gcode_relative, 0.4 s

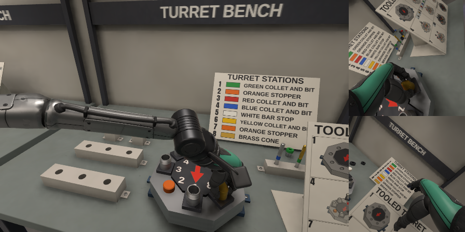R 458 -405 306, 42 0 -91, 91 -1 42, 96, tips 15 -12 123, 21 106 124, 4 106 125, -13 107 122, -28 104 102. L 472 -128 94, 1 0 -100, -51 86 -1, 20, tips 15 -28 124, 24 -63 125, 6 -63 126, -10 -43 56, -22 -42 51. Base. Head -1 15. Camera 185 -2 440, 89 -2 -45, -2 -100 0

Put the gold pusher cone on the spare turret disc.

T2 G91 G1 X0.0 Y0.0 Z0.0 A0.0 B0.0 C0.0 S32.5
T2 M100 (thumb) 0.0 18.6 1.8
T2 M100 (index) 1.2 -12.7 1.5
T2 M100 (middle) 0.3 -15.3 1.9
T2 M100 (ring) 0.1 1.2 2.1
T2 M100 (little) 0.3 1.0 1.5
